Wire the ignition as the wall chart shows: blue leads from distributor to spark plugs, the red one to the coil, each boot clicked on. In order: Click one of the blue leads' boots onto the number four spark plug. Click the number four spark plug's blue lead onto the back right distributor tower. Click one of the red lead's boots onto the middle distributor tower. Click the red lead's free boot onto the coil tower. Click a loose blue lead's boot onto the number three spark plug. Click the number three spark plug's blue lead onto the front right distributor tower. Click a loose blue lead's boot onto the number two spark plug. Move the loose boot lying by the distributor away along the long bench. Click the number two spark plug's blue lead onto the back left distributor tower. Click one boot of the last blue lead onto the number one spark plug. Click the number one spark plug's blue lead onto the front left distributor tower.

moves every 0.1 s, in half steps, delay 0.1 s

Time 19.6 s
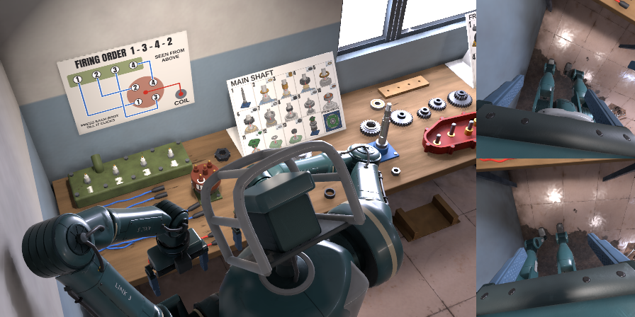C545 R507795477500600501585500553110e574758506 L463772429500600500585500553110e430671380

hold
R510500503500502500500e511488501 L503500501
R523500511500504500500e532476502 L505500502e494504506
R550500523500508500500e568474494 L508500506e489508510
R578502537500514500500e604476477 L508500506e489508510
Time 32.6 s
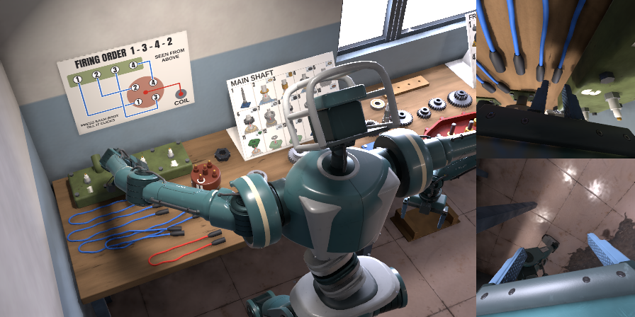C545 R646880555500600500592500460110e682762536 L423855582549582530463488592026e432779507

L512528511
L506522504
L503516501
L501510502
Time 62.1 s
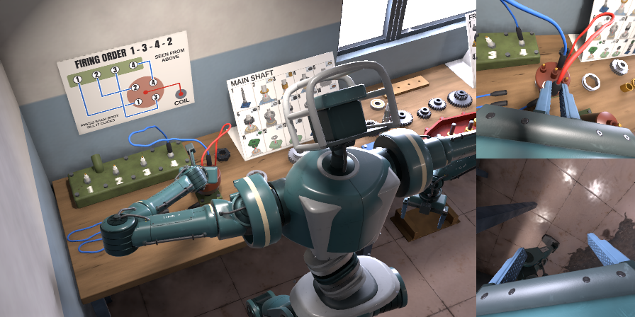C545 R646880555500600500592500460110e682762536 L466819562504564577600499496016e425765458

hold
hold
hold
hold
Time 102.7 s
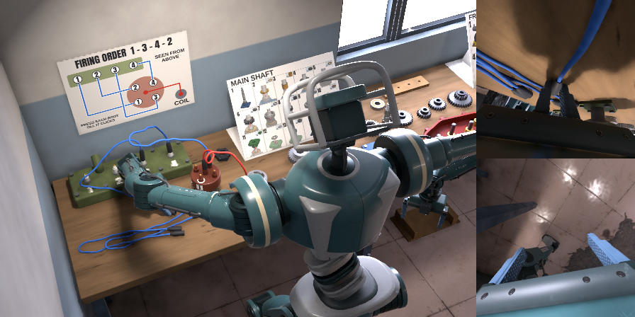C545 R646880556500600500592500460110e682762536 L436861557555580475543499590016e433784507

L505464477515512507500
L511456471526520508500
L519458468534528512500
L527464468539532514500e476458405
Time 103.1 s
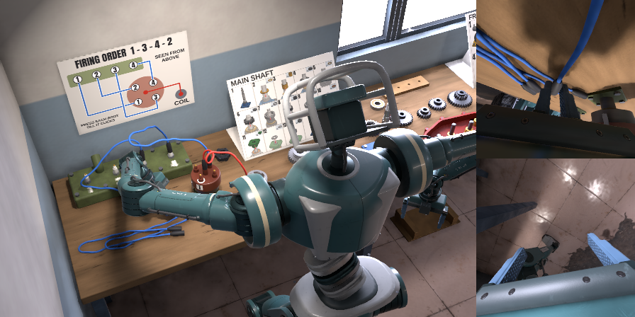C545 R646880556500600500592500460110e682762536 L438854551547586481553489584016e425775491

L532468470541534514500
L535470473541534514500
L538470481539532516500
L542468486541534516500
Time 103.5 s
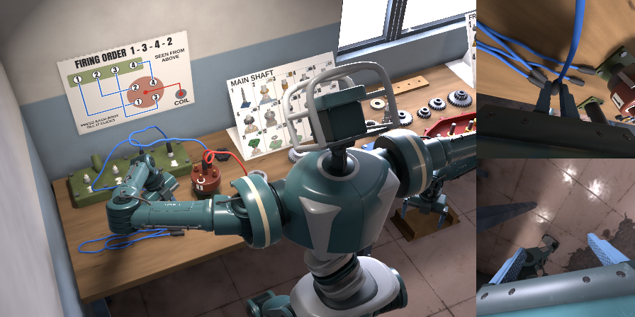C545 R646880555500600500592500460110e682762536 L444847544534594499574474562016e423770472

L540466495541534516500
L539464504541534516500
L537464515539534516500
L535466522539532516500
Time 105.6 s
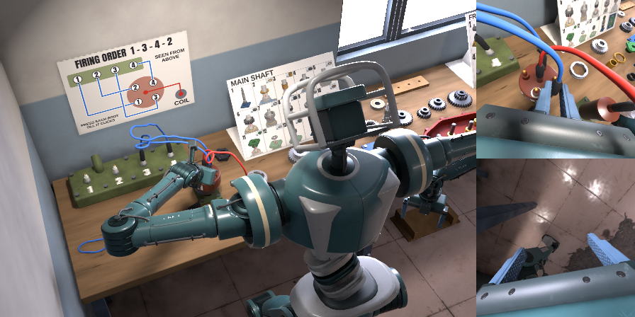C545 R646880556500600500592500460110e682762536 L471823566529565570592501461016e424769461

L508504525
L511504532
L510506530500498500500
L510508524
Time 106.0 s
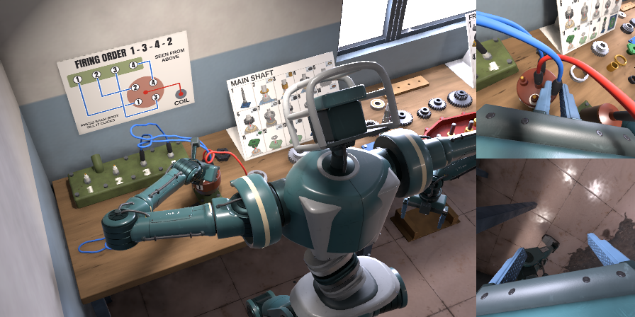C545 R646880556500600500592500460110e682762536 L473823571529565570592501461016e423770469

L505510515
L502512506
L500514500
L500514500
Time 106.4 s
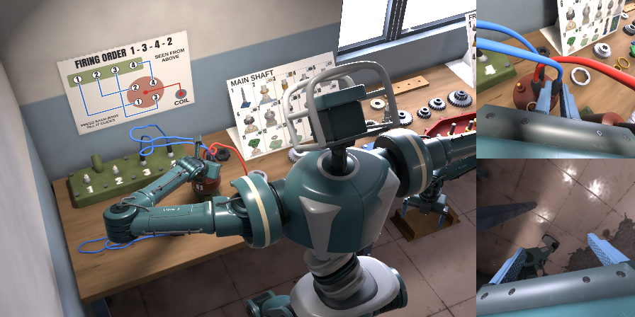C545 R646880556500600500592500460110e682762536 L474826574529565570592501461016e423771471

L500510500
L500506500
hold
hold
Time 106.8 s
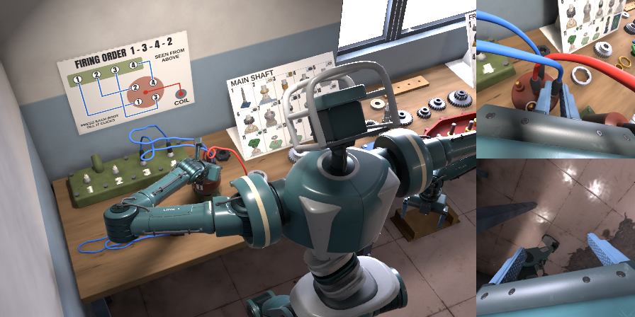C545 R646880555500600500592500460110e682762536 L474827574529565570592501461016e423771472

hold
L499514498
L501522497
L501528497
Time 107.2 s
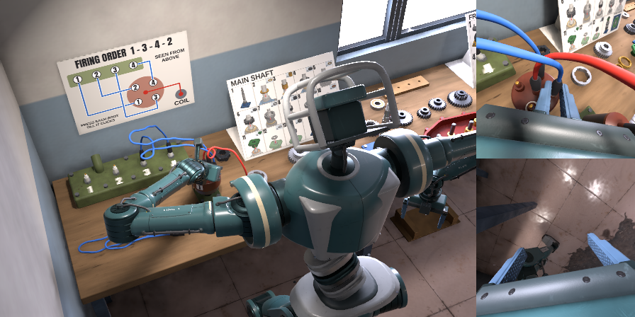C545 R646880555500600500592500460110e682762536 L474828574529564571592501461016e423772472

L499532498
L499528498
L499526498
hold
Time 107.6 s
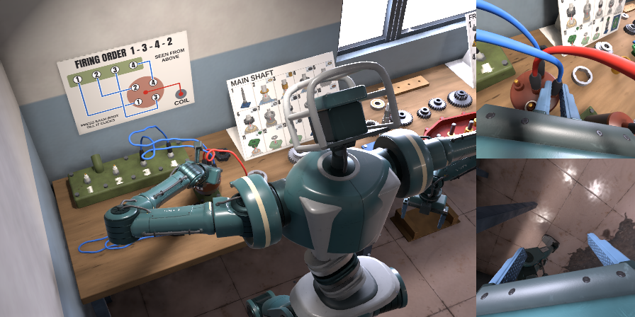C545 R646880555500600500592500460110e682762536 L474829574529563572592501461016e423773472

L499524498
L499516498
L502506499
L502500499494500502500
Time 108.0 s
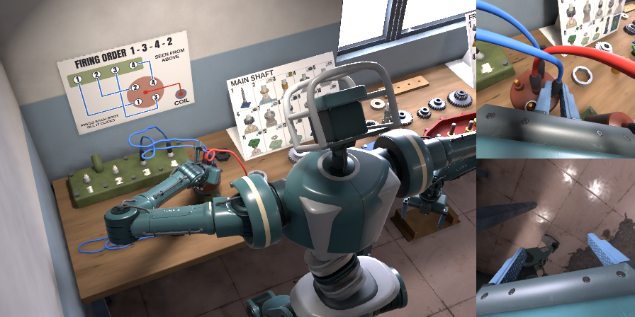C545 R646880555500600500592500460110e682762536 L474829574529563572592501461016e423772472

L500496500
hold
hold
hold
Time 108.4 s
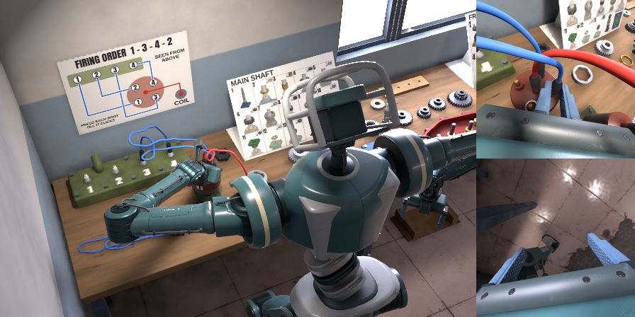C545 R646880556500600500592500460110e682762536 L474829574529565570592501461016e423772472

hold
L499500498500500500515
L497500491500500500504
L493500479500500500507
L481500456
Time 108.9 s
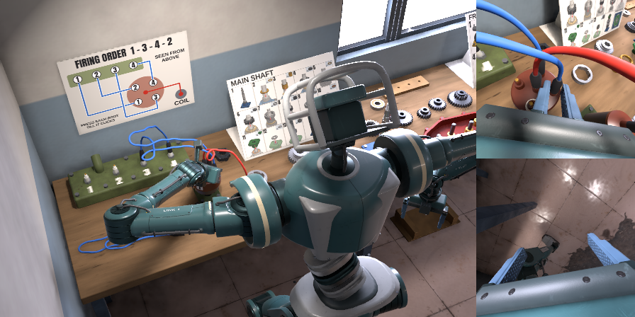C545 R646880556500600500592500460110e682762536 L473829572529565570592501461024e423772470

L467500433497496499500
L460502425489488493500
L460506431480482486500
L465508446472474480500
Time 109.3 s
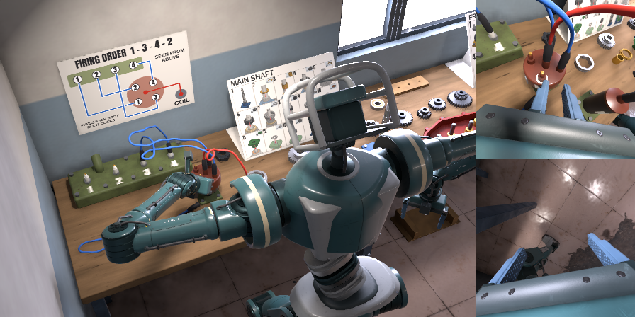C545 R646880555500600500592500460110e682762536 L465830557527569567595493469024e426770453

L471508457467466477500
L474508460464462476500
L474506462464462474504
L473508463464462474500
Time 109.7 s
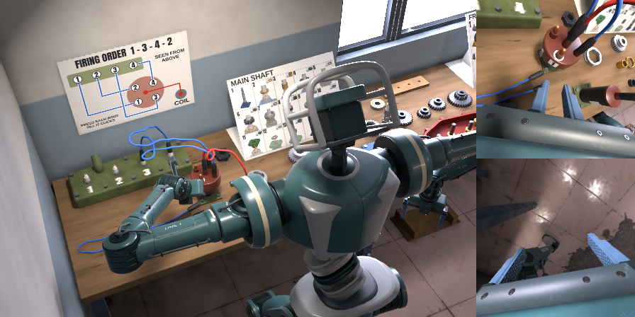C545 R646880555500600500592500460110e682762536 L459831548524580555596472499026e428769448

L473508465464462474500
L471510465464462476497
L470510468464464476500
L469512470464464474500
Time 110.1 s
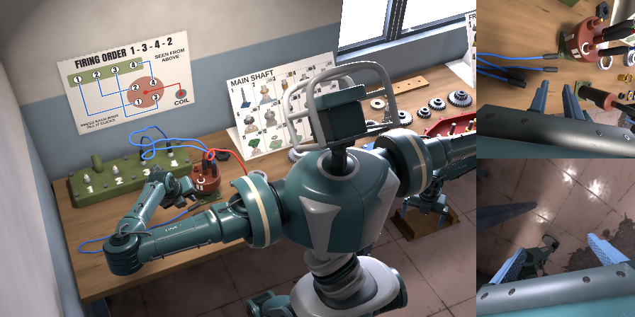C545 R646880555500600500592500460110e682762536 L453833541527588539585460534025e428769447

L468514475462462475500
L465516478463462477500
L463518483464464476500
L462520488464464476500
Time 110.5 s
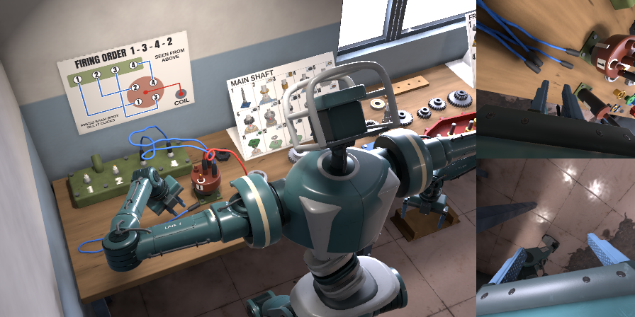C545 R646880555500600500592500460110e682762536 L445836536535591522562460567025e427769451

L461520492464462476500
L461520496464462476500e486502547
L462522500464462474500e488502551
L461522505464464476500e490504556
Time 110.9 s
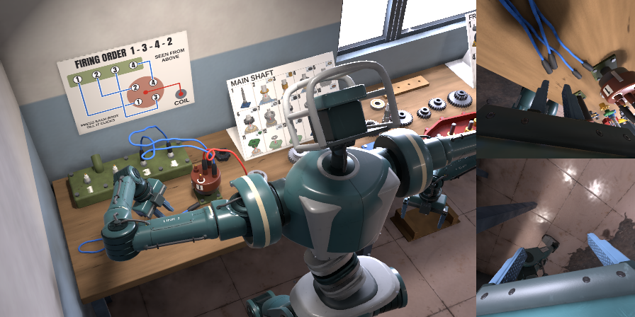C545 R646880555500600500592500460110e682762536 L437841536548587509533473590025e424770461

L461522505464464476500e493508555
L462520507467464477500
L462522507470468481500
L470518506478478486500
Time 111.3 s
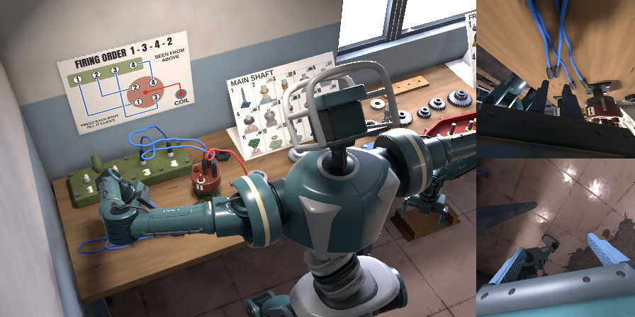C545 R646880555500600500592500460110e682762536 L429845537561579502505494600025e423772473

L480512503487486492500
L488506502
hold
L500500500500500500500
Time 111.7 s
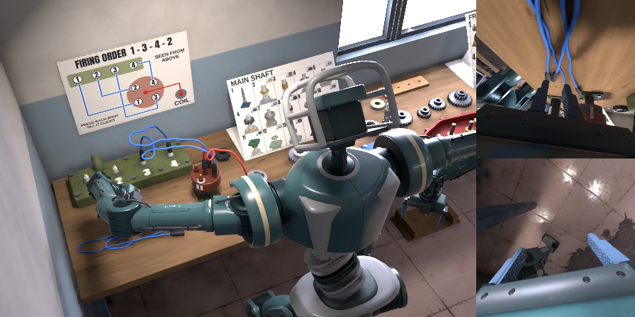C545 R646880556500600500592500460110e682762536 L426847538564577501499500600025e423774477

hold
hold
L503504501
L509510501500500500503
L518518502
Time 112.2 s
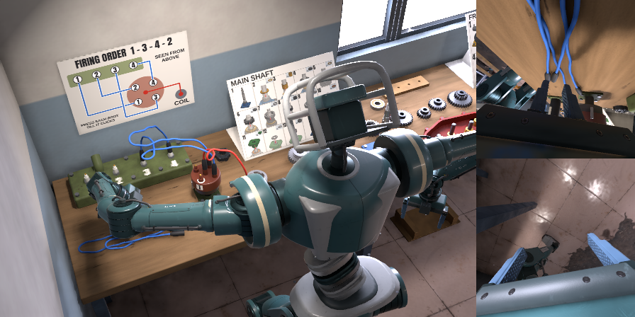C545 R646880555500600500592500460110e682762536 L426847538564577501499500600025e424774477

L522524503500502500494
L527528504
L527528504
L520520502
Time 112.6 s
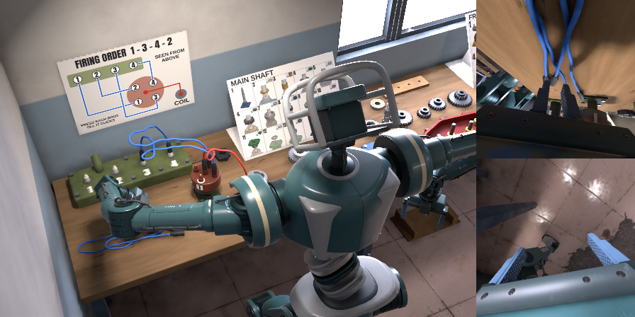C545 R646880556500600500592500460110e682762536 L432853539564576500500500600022e424776478

L511514501
L506516500
L504520501500500500503
L503520501
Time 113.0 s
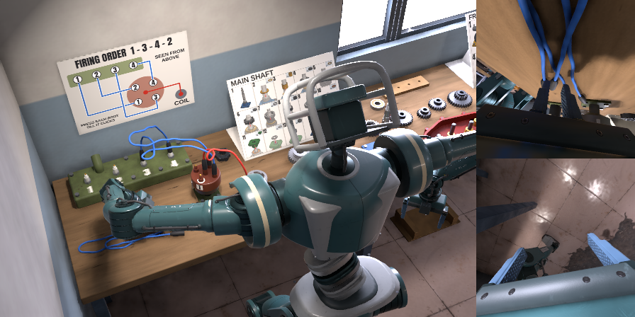C545 R646880555500600500592500460110e682762536 L434857539564576500500500600025e424777479

L502516499
L503508490
L502502482
L501500485
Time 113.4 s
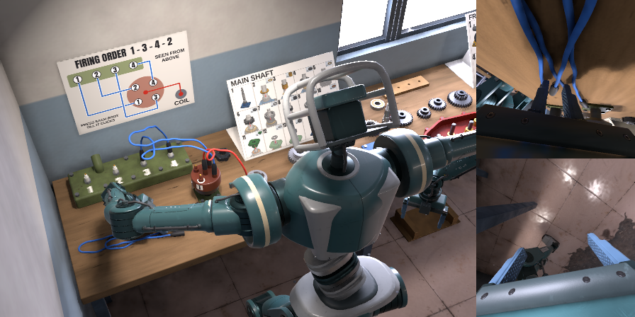C545 R646880556500600500592500460110e682762536 L434859537564576500500500600025e424778478

L502500493500500500505
L506498504
L512498511500500500497
L522498509e498492507
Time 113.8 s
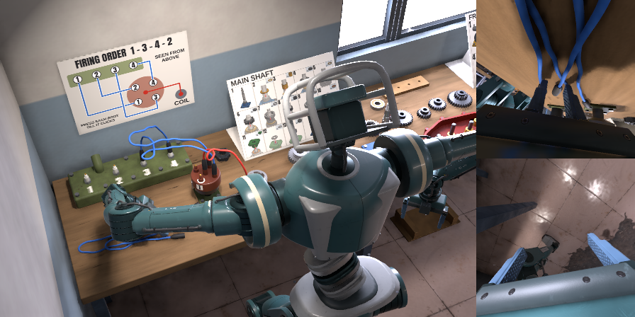C545 R646880555500600500592500460110e682762536 L436859537564576500500500600030e424778477

L528500503e498490501
L530500500e499496492
L527500499
L517500501
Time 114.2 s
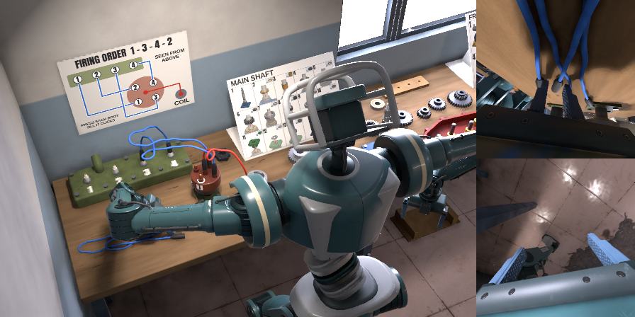C545 R646880555500600500592500460110e682762536 L442859538564577500500500600026e424777476

hold
L500500500
hold
hold
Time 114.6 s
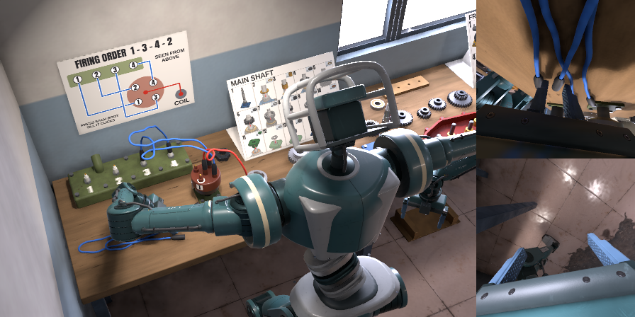C545 R646880556500600500592500460110e682762536 L443859538564577500500500600026e424776476

L501500496
L501502491
L502506493
L501508497
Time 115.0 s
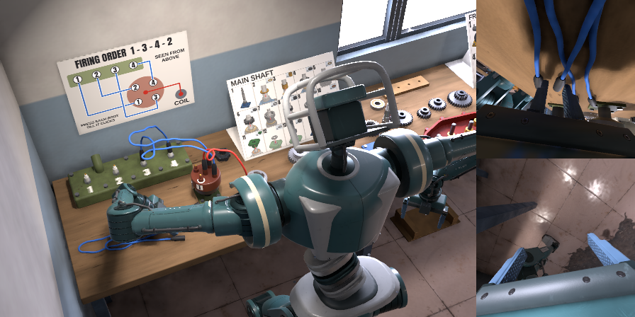C545 R646880555500600500592500460110e682762536 L443860536564577500500500600026e424776475

L500510500
L500508500
hold
hold
